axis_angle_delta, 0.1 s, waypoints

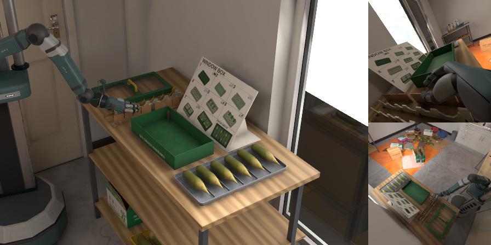R 343 664 935, -21 91 -35, 97 22 0, 15, tips 15 32 124, 24 62 126, 6 62 125. Base. Camera 2449 207 2199, -80 27 -54, 32 95 0

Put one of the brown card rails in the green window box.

position: -0.1 0.0 -1.7; rotation: -0.92 -0.39 -0.04 0.6; gripper: 1.5; index: 0.0 0.0 0.0; middle: 0.0 -0.1 0.0
base: -0.1 0.0 0.0
